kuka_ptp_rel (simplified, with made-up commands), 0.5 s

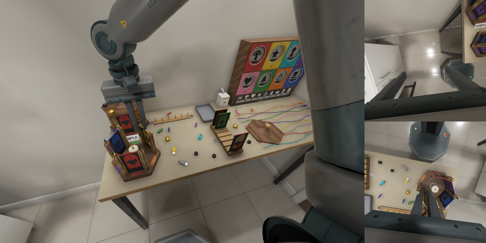R joints 143 3 -129 106 -36 55 64, 486 30 212, 0 0 -100, -4 100 0, 13. L joints -7 118 19 101 120 -94 18, 457 537 295, 0 0 -100, 0 -100 0, 128. Torso joints 595. Base. Head -16 42. Camera 134 -20 527, 71 -21 -67, -27 -96 0

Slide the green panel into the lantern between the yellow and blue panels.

R: PTP_REL {A1 -2.75, A2 12.21, A3 -0.81, A4 4.95, A5 -9.96, A6 3.32, A7 20.52}
L: PTP_REL {A1 0.08, A2 -0.08, A3 -0.04, A4 -0.02, A5 -0.04, A6 -0.05, A7 -0.05}
